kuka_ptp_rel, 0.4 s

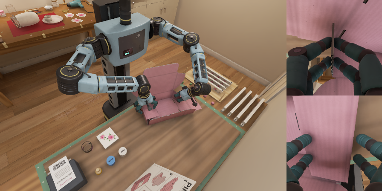R joints 103 49 -112 119 -89 65 0, 417 -127 84, 7 17 -98, -35 -92 -18, 64, tips 19 -40 125, 19 40 124, -19 40 124, -19 -45 126. L joints 92 13 -116 56 -54 95 -54, 467 112 56, -53 1 -85, -2 -100 0, 0, tips 18 4 130, 19 -8 131, -19 -9 131, -19 3 129. Torso joints 617. Base. Camera 741 -487 782, -45 45 -77, 65 76 6

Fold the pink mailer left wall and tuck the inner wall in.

R: PTP_REL {A1 -1.53, A2 -3.46, A3 -1.04, A4 -2.11, A5 -1.66, A6 0.33, A7 1.91}
R: GRIP(0.0)
R: SET_thumb({thumb_x 0.0, thumb_y 26.6, thumb_z -10.7})
R: SET_index({index_x 0.0, index_y -38.3, index_z -16.3})
R: SET_middle({middle_x 0.0, middle_y -38.5, middle_z -16.3})
R: SET_ring({ring_x 0.0, ring_y 44.0, ring_z -4.3})
L: PTP_REL {A1 0.03, A2 0.09, A3 0.00, A4 0.11, A5 -0.01, A6 -0.04, A7 0.01}
L: SET_ring({ring_x 0.0, ring_y 1.0, ring_z 0.7})
